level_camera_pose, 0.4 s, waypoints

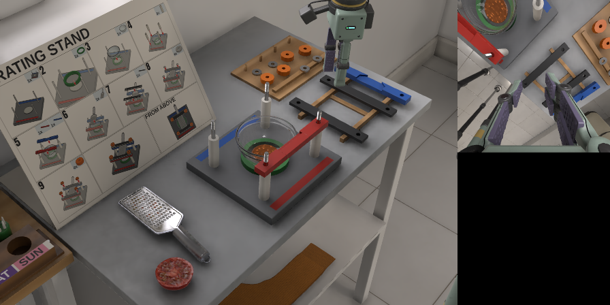R 215 718 1001, 0 100 -1, -6 1 100, 38. Base. Camera 882, 0 68 73, 100 0 0
R554680500500600499494501600038 B500500500

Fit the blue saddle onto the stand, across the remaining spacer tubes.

R570689526500600500544500590039
